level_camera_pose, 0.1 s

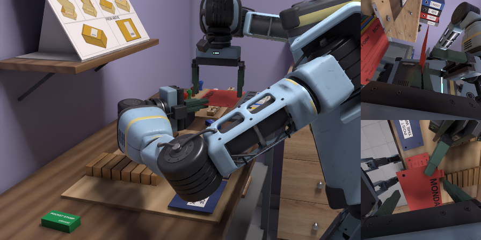R 100 279 1117, 0 100 0, -95 0 33, 110. L 60 307 1091, 86 -1 51, 0 -100 0, 1. Base. Camera 1357, 0 31 95, 100 0 0
R525570529500600500405500533110 L515577523586499551500400500001 B500500500

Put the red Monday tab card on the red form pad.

R525573530500600500406500533110 L515577523586499551499400499000
